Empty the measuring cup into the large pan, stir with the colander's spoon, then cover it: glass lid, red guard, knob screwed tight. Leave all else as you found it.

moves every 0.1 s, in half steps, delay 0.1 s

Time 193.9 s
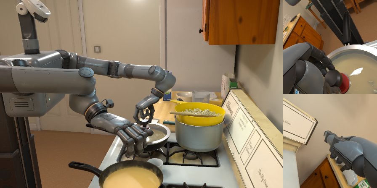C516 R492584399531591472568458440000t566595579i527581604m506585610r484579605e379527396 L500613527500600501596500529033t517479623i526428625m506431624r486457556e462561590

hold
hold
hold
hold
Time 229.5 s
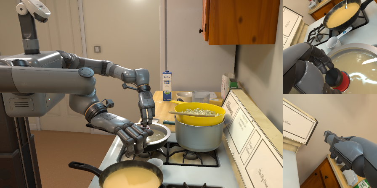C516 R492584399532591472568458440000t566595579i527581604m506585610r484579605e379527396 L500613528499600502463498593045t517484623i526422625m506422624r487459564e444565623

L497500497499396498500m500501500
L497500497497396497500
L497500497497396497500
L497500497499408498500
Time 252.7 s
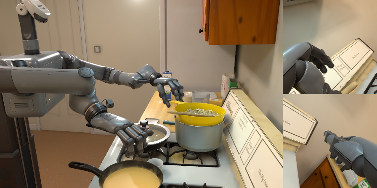C516 R492584399531591472568458440000t566595579i527581604m506585610r484579605e379527396 L531581501531578445443561555050t517487624i527420625m506420625r487460567e450574611

hold
hold
hold
hold
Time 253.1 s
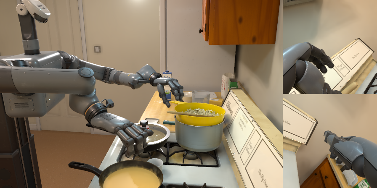C516 R492584399531591472568458440000t566595579i527581604m506585610r484579605e379527396 L531581501531578445443561555050t517487624i527420625m506420625r487460567e449574611

hold
hold
hold
hold
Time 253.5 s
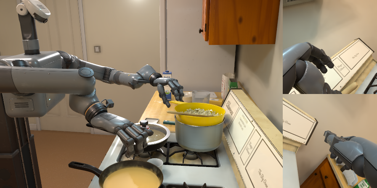C516 R492584399531591472568458440000t566595579i527581604m506585610r484579605e379527396 L531581501531578445443561555050t517487624i527420625m506420625r487460567e449574611

hold
hold
hold
hold
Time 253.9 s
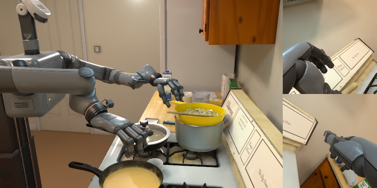C516 R492584399531591472568458440000t566595579i527581604m506585610r484579605e379527396 L531581501531578445443561555050t517487624i527420625m506420625r487460567e449574611

hold
L502514496t500497500i500503500m500503500
L503530492500498500500t500495500i500505500m500505500
L505538490i500505500m500505500
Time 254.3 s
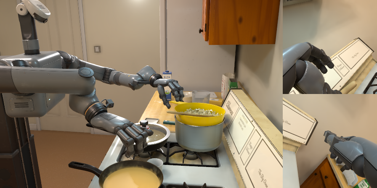C516 R492584399532591472568458440000t566595579i527581604m506585610r484579605e379527396 L531583500531578446443561555047t517485624i526421625m506422625r487460567e449574611

L505540490t500495500i499505500m500505500
L505538490t500495500i499506500m500505500
L503530492i499506500m500505500
L502518496t500495500i499506500m500505500
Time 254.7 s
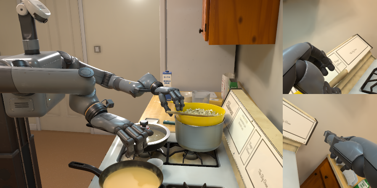C516 R492584399531591472568458440000t566595579i527581604m506585610r484579605e379527396 L532591498531578446443561554035t517479624i526428625m506428625r487460567e448580607

L500510497t500495500i499506500m500505500
Lt500495500i499506500m500505500
Lt500495500i499506500m500505500
Lt500495500i499506500m500505500
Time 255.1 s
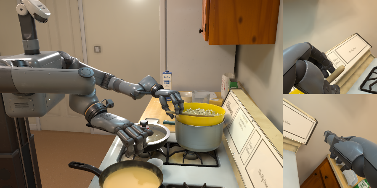C516 R492584399531591472568458440000t566595579i527581604m506585610r484579605e379527396 L532594498531578446443561554023t517474624i525435625m506434625r487460567e448582606

Lt500494500i499506500m500505500
Lt500494500i499507500m500505500
Lt500494500i499507500m500505500
Lt500494499i499507499m500505500
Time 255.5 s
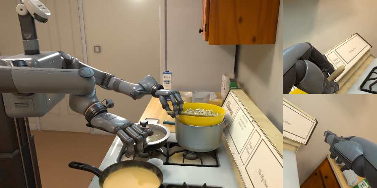C516 R492584399531591472568458440000t566595579i527581604m506585610r484579605e379527396 L532593498531578446443561554009t517467624i524443625m506440625r487460567e448582606

Lt500494499m500505500
Lt500499500m500505500
Lt500496499i500503499m500502499
Lt501487495i499507497m500505496r500500498
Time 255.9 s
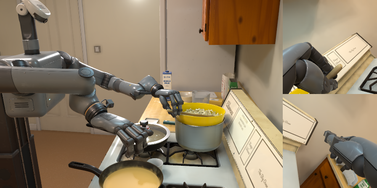C516 R492584399531591472568458440000t566595579i527581604m506585610r484579605e379527396 L533593498531578446443561554001t517464624i524448625m506446625r487460567e448582606

Lt503477491i499511496m500508495r500500497
Lt503477490i499512495m500509495
Lr500500497
Li499514494r500500497
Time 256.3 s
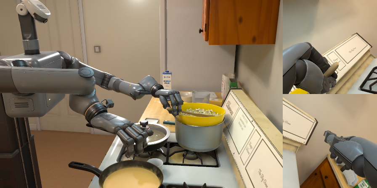C516 R492584399531591472568458440000t566595579i527581604m506585610r484579605e379527396 L533593498531578446443561554000t516457622i524449625m506451621r487460564e448582606

Lr500500497
Lm500506497r500500497
Lr500500497
Lt504480491
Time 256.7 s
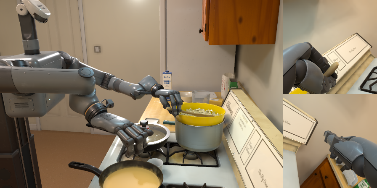C516 R492584399531591472568458440000t566595579i527581604m506585610r484579605e379527396 L533593498531578446443561554000t516458622i524449625m506451621r487460560e448582606

Li499514494r500499498
Lr500499498
hold
Lr500499499
